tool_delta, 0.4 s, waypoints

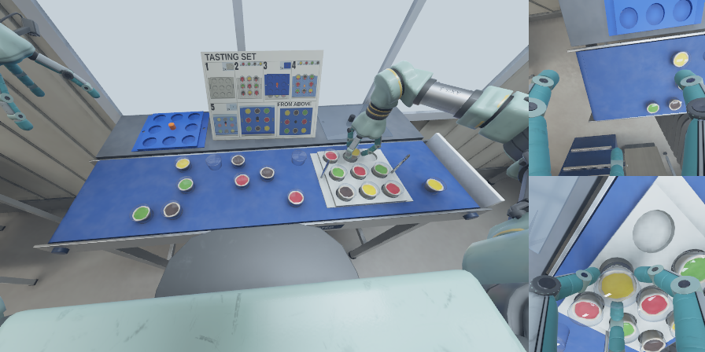R 320 457 438, 0 100 0, 23 0 -97, 48, tips 0 -31 146, 28 16 146, -28 16 146. L -496 235 383, 0 100 0, 89 0 47, 142, tips 0 82 147, 71 -41 147, -71 -41 147. Base. Camera 506, 0 81 58, 100 0 0

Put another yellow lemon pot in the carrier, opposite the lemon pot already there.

R500499512500500500485t500506498i490496497m511495497 L500500500 B500500500
